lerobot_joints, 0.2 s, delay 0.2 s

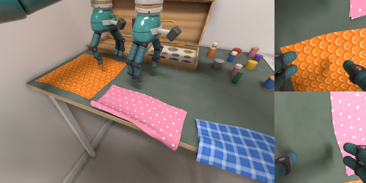R joints 101 18 -96 65 98 -70 -84, 507 42 68, 0 -2 -100, -87 50 -1, 71, tips 0 -45 146, 12 44 147, -12 44 147. L joints 65 26 -25 64 42 -104 -2, 582 189 65, 0 1 -100, -87 49 1, 72, tips 0 45 145, 12 -44 146, -12 -44 147. Torso joints 467. Base. Head 10 42. Camera 190 14 263, 73 13 -67, 18 -98 0
{"right_j1.pos": 101.4, "right_j2.pos": 18.5, "right_j3.pos": -95.9, "right_j4.pos": 65.2, "right_j5.pos": 98.3, "right_j6.pos": -69.8, "right_j7.pos": -84.1, "right_grip.pos": 57, "right_thumb_x.pos": 0.0, "right_thumb_y.pos": -44.6, "right_thumb_z.pos": 145.5, "right_index_x.pos": 11.5, "right_index_y.pos": 43.7, "right_index_z.pos": 146.8, "right_middle_x.pos": -11.5, "right_middle_y.pos": 43.8, "right_middle_z.pos": 146.6, "left_j1.pos": 64.8, "left_j2.pos": 25.8, "left_j3.pos": -25.4, "left_j4.pos": 63.9, "left_j5.pos": 42.4, "left_j6.pos": -103.9, "left_j7.pos": -1.7, "left_grip.pos": 57, "left_thumb_x.pos": 0.0, "left_thumb_y.pos": 44.6, "left_thumb_z.pos": 145.4, "left_index_x.pos": 11.5, "left_index_y.pos": -44.4, "left_index_z.pos": 146.3, "left_middle_x.pos": -11.5, "left_middle_y.pos": -43.6, "left_middle_z.pos": 146.5, "t1.pos": 467.1, "forward.pos": 0.0, "left.pos": 0.0, "turn_left.pos": 0.0, "pan.pos": 10.1, "tilt.pos": 42.0}

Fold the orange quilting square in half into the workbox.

{"right_j1.pos": 101.4, "right_j2.pos": 18.6, "right_j3.pos": -95.9, "right_j4.pos": 65.4, "right_j5.pos": 98.3, "right_j6.pos": -69.8, "right_j7.pos": -84.0, "right_grip.pos": 57, "right_thumb_x.pos": 0.0, "right_thumb_y.pos": -44.9, "right_thumb_z.pos": 145.5, "right_index_x.pos": 11.5, "right_index_y.pos": 44.4, "right_index_z.pos": 146.6, "right_middle_x.pos": -11.5, "right_middle_y.pos": 44.4, "right_middle_z.pos": 146.5, "left_j1.pos": 64.8, "left_j2.pos": 25.8, "left_j3.pos": -25.4, "left_j4.pos": 63.9, "left_j5.pos": 42.4, "left_j6.pos": -103.9, "left_j7.pos": -1.7, "left_grip.pos": 57, "left_thumb_x.pos": 0.0, "left_thumb_y.pos": 44.7, "left_thumb_z.pos": 145.3, "left_index_x.pos": 11.5, "left_index_y.pos": -44.5, "left_index_z.pos": 146.2, "left_middle_x.pos": -11.5, "left_middle_y.pos": -43.9, "left_middle_z.pos": 146.5, "t1.pos": 467.1, "forward.pos": 47.7, "left.pos": -3.4, "turn_left.pos": 11.8, "pan.pos": 10.1, "tilt.pos": 42.0}
